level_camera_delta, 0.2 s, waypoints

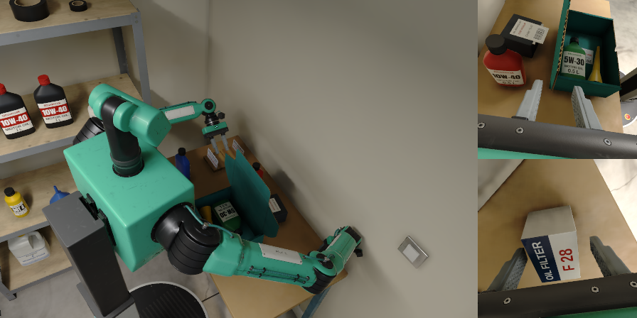R 466 1362 725, -28 96 1, 0 1 -100, 86. L 14 1154 1159, 38 64 -67, -87 -1 -50, 40. Base. Camera 1406, 6 72 69, 100 -8 0

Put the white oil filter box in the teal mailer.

R500500500499500499462 L500500500500500500500 B500500500
